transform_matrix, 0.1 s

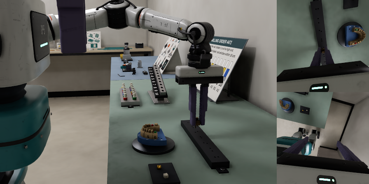R 231 -286 323, 0 0 -100, 0 -100 0, 128. L 556 98 56, 0 1 -100, -100 8 0, 16. Base. Camera 246 -646 336, 17 96 -23, 98 -18 -2
right matrix: 1.000 -0.002 0.000 0.231 -0.002 -1.000 0.002 -0.286 0.000 -0.002 -1.000 0.323; gripper: 0.128
left matrix: -0.078 -0.997 0.003 0.556 -0.997 0.078 0.005 0.098 -0.005 -0.002 -1.000 0.056; gripper: 0.016
base: 0.000 0.000 0.000

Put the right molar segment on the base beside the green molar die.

left matrix: -0.008 -1.000 0.002 0.550 -1.000 0.008 0.005 0.096 -0.005 -0.002 -1.000 0.080; gripper: 0.008
